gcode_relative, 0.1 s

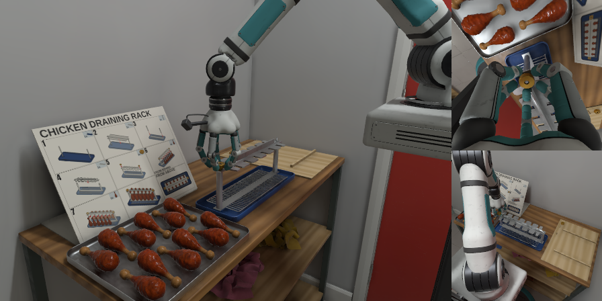R 499 312 935, 0 0 -100, 28 -96 0, 36, tips 0 -26 147, 25 -8 147, 15 22 147, -16 21 147, -24 -8 147. Base. Camera -10 964 1234, 57 -76 -30, -80 -60 2

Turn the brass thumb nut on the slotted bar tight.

G91 G1 X0.0 Y0.0 Z0.0 A0.0 B0.0 C0.0 S26.0
M100 (index) -1.1 1.0 0.0
M100 (middle) -2.0 -2.0 0.0
